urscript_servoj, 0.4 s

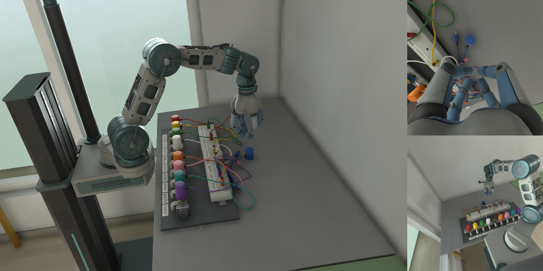R joints 64 -80 26 88 0 66 92, 540 -39 158, -1 0 -100, 22 -98 0, 21, tips 0 -20 158, 20 0 157, 0 20 157, -20 0 157. Torso joints 581. Base. Camera 291 -1046 782, 7 85 -52, 98 -14 -10
servoj([1.1253, -1.3911, 0.4557, 1.5313, 0.0009, 1.1601, 1.6125])
rq_move(221)
set_thumb([0.000, -0.020, 0.158])
set_index([0.020, 0.000, 0.157])
set_middle([0.000, 0.020, 0.157])
set_ring([-0.020, 0.000, 0.157])
set_torso([0.581])
set_base([0.000, 0.000, 0.0000])

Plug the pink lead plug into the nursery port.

servoj([1.0862, -1.3530, 0.4561, 1.5634, -0.0455, 1.1688, 2.3831])
rq_move(220)
set_index([0.021, 0.000, 0.157])
set_middle([0.000, 0.020, 0.158])
set_ring([-0.021, 0.000, 0.157])
set_base([0.000, 0.000, -0.0001])
